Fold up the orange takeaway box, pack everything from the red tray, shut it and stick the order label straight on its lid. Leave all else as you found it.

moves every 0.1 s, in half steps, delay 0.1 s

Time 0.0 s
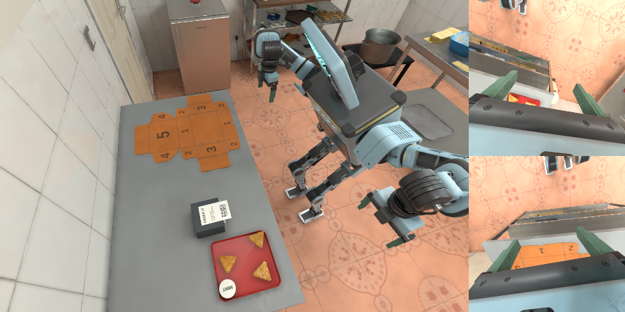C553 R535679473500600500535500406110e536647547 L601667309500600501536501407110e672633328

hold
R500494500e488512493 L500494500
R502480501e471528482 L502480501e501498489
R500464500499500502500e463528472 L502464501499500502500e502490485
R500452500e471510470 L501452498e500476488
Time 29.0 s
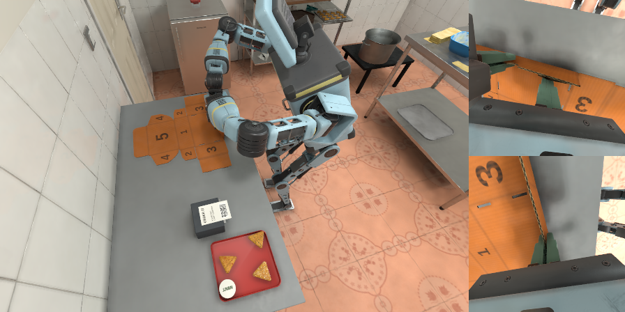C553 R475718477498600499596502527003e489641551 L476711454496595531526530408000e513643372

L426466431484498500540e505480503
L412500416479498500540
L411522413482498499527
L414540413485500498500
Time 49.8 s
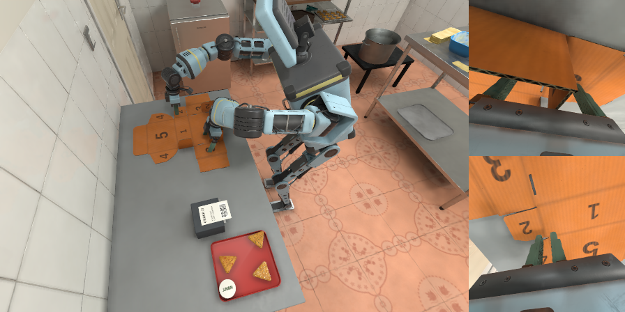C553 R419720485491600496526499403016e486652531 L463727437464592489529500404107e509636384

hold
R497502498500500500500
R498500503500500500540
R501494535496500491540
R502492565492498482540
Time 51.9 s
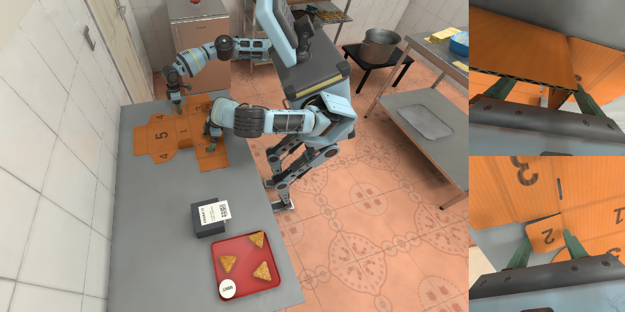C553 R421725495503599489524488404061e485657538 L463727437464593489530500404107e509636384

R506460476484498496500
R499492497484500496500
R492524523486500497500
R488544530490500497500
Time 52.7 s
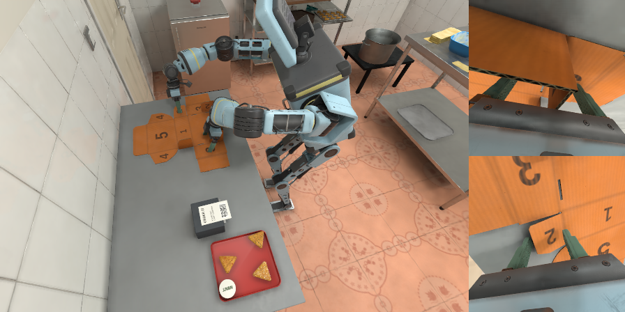C553 R421727496507595471524470408060e485661544 L463727437464593489530500404107e509636384

R505454475
R507448458
R511456447
R515474433498500499500
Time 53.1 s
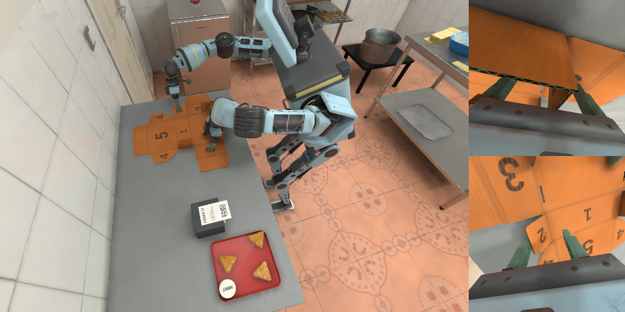C553 R422717489507595470524469408060e485656543 L463727437464592489530500404107e509636384

R516496426495500497500
R518516423489500496500
R516530426484500496500e499522474
R511548440488500498500e498528471
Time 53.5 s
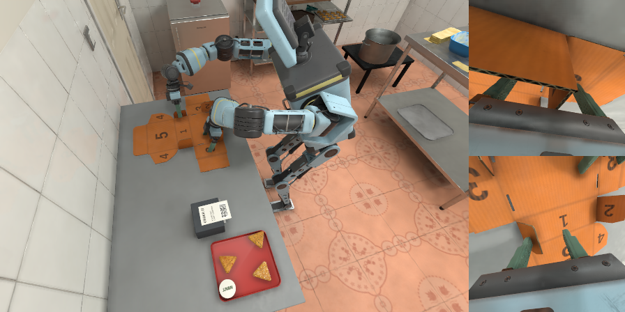C553 R427716474509593465523464410060e485656537 L463727437464593489530500404107e509636384

R507558458494500499500
R503542479
R497512496
R491480520506500501500
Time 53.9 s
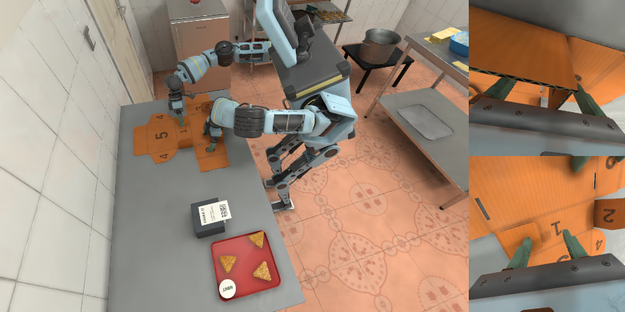C553 R428724467510592461523460411060e485661532 L463727437464592489530500404107e509636384

R483456543517500503460
R469466563532500509460
R463498566544500515460
R461518561542502523472e502476488
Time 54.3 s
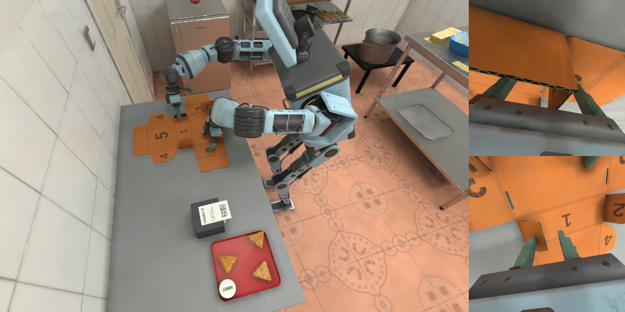C553 R424718477505597478525477406036e485656532 L463727437464592489530500404107e509636384

R468520549533502527500
R481514530517502519500
R492506509
R495502502502500501500
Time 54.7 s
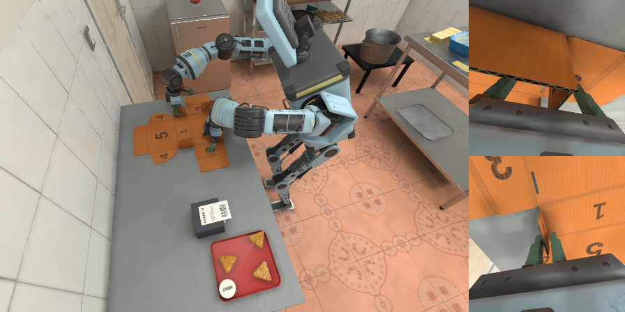C553 R419721485490599497525499403016e486652532 L463727437464592489530500404107e509636384

hold
hold
hold
R496502495 L497524498
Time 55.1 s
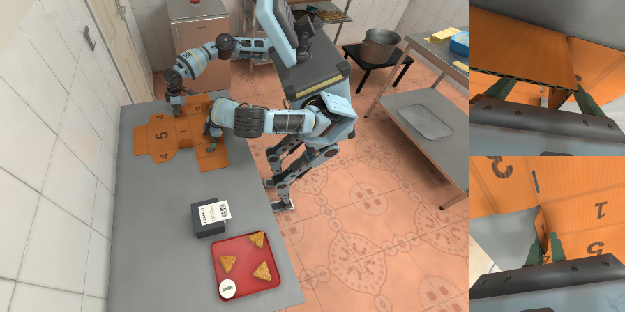C553 R419721485490599497526500403016e486652531 L463727437464593489530500404107e509636384

R493502492500498500496 L497530498
hold
R495504497500500500496
R496504500500500500497
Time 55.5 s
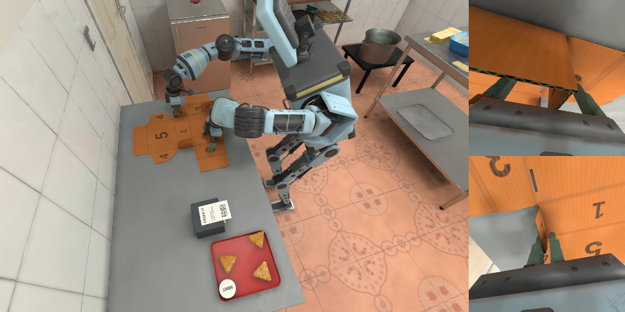C553 R419721484489599497526500404010e486652530 L463727437464592489530500404107e509636384

R496504500501500498497
hold
R497502498498498499497
R497502498
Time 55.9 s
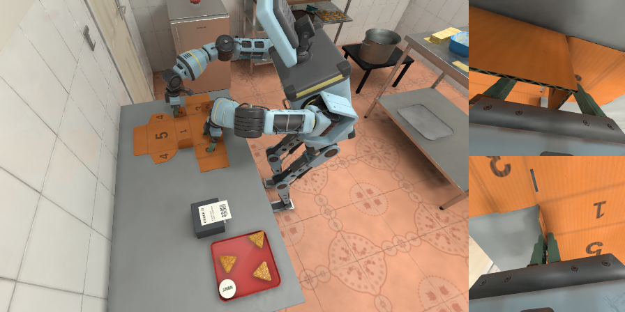C553 R419721485490599498526501403003e486653529 L463727437464592489530500404107e509636384

R500500496
R514490499497500505500
R532478504497500510500
R546474508494498510505
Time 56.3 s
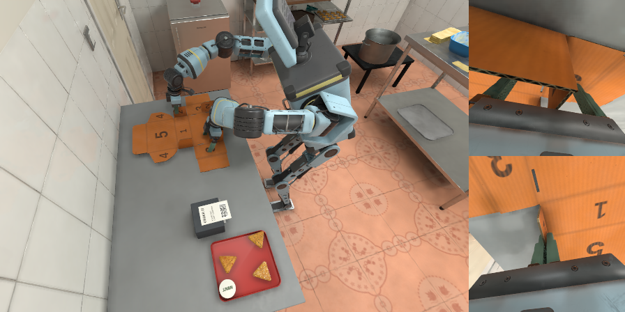C553 R420720485485599497525501403003e486650533 L463727437464593489529500404107e509636384

R555480508494496506500e515446563 Le494518503
R560490508496496507505
R560500508496498507500
R560514508496498507500e513486551
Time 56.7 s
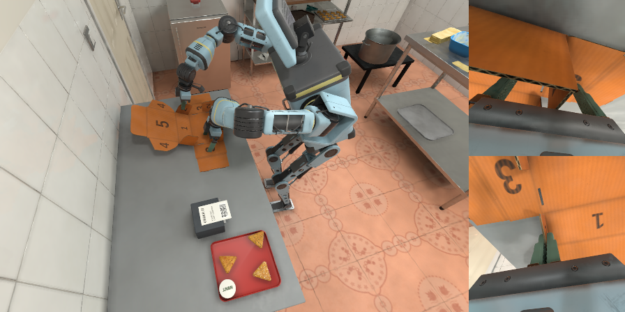C553 R429715488474596494525501403004e489638547 L463727437464593490528500404106e509636384

R560524508496496507500e512498552
R555536508495496504500e510504544
R551544508496498503500e505516537
R544552507498498503500e499534534
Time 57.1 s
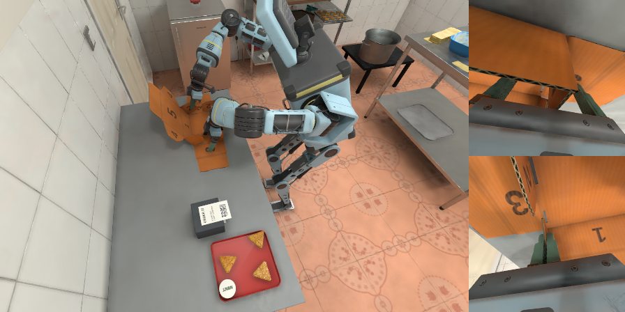C553 R440717491465593491525501403003e492635557 L463727437463592490528500404106e509636384

R538552505498496503500
R524540502
hold
hold
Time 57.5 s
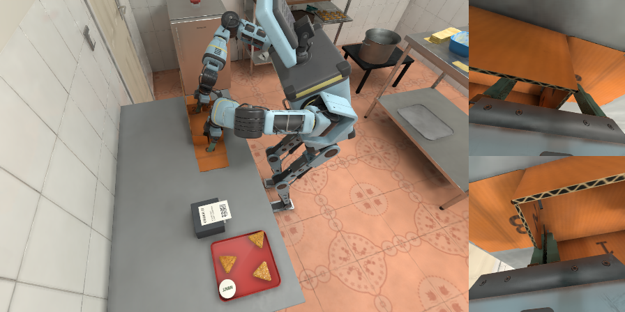C553 R446724492461591490526500403003e492640563 L463727437463592489528500404106e509636384

hold
R497506496501500498490 L493522501501502498500
R495500497500500500500 L489512503501508498460
L488510505500508500460
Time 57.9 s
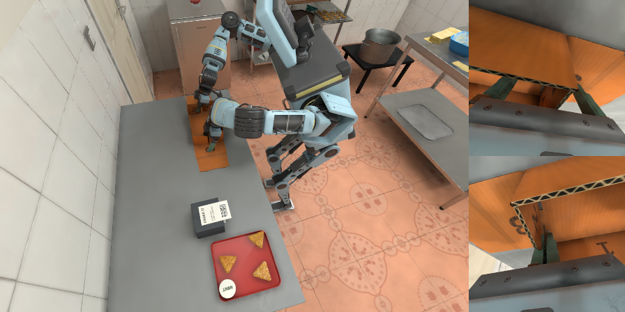C553 R446724492461592490525500403003e492640563 L462727438464593490527500404106e509636384

R495500497 L490512501499504502460
L497512498499500502460
L500512496500500500460
L502512497500500500460
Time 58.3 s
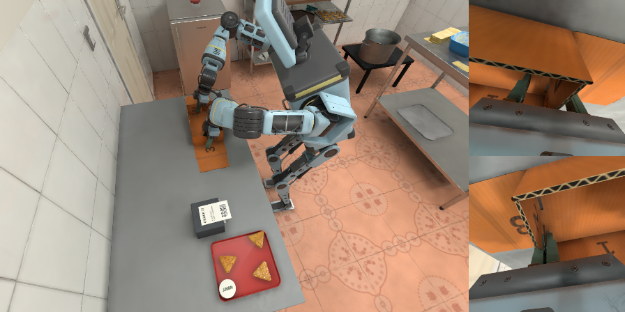C553 R445724492462592489526500403002e492640563 L461727438464593491524500403054e509636384

L501512498500500500460
L501512498499500502469
hold
L501512498
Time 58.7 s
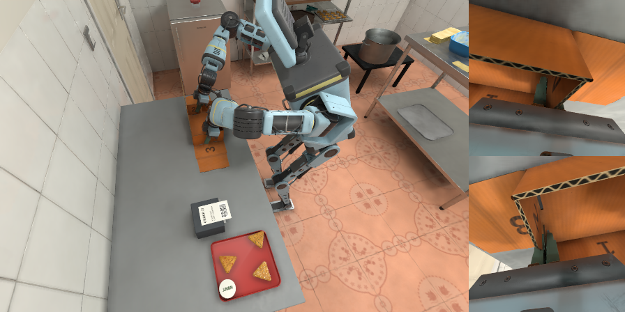C553 R445724492462592489526500403002e492640563 L461727438464593491525500403004e509636384

hold
L501512503500502500500
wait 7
L501516503
L501520503
hold
hold
R496502500500500500540
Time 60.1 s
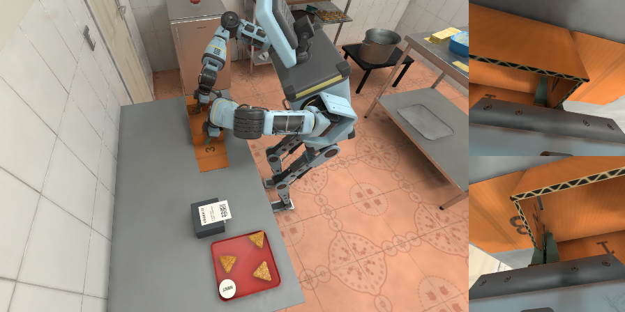C553 R445724492461592490526500403002e492640563 L461727438464593490525500403003e509637384

R497494501501500498540
R513450510503502486540
R525408525506502473540
R518422558504500468500e528468541
